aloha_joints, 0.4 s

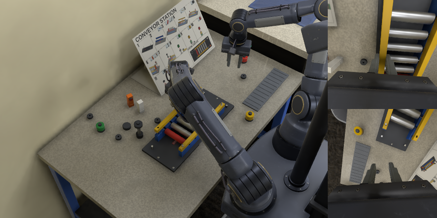R joints 37 22 47 103 -38 70 -92, 429 -262 216, 0 1 -100, 90 43 0, 32. L joints -18 59 12 76 -34 59 -43, 525 -18 89, 0 0 -100, -100 -1 0, 15. Torso joints 529. Base. Camera -188 850 1447, 43 -47 -77, -76 -65 -3
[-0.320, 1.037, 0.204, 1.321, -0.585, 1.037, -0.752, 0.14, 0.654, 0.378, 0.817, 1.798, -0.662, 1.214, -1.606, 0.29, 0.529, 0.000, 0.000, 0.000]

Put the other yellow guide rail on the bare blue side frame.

[-0.314, 1.073, 0.192, 1.326, -0.598, 0.993, -0.743, 0.00, 0.654, 0.378, 0.817, 1.798, -0.662, 1.214, -1.606, 0.29, 0.529, 0.000, 0.000, 0.000]
